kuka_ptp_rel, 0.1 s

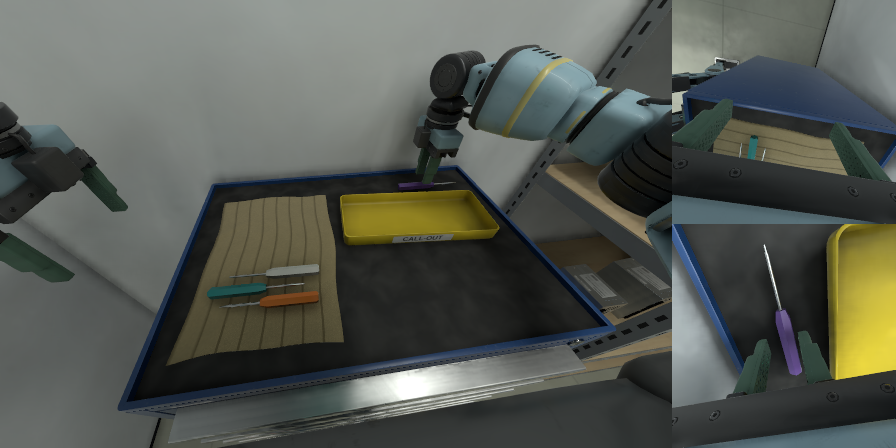R joints 127 33 -96 61 98 -94 -62, 639 -290 41, 0 1 -100, -100 0 0, 33. L joints 140 59 -90 113 109 -103 -35, 433 288 131, 1 0 -100, 100 -2 1, 110. Torso joints 406. Base. Camera 194 -11 353, 69 -9 -72, -13 -99 0

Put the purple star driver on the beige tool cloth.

R: PTP_REL {A1 -0.84, A2 -0.15, A3 -0.09, A4 -0.01, A5 -0.39, A6 0.48, A7 0.35}
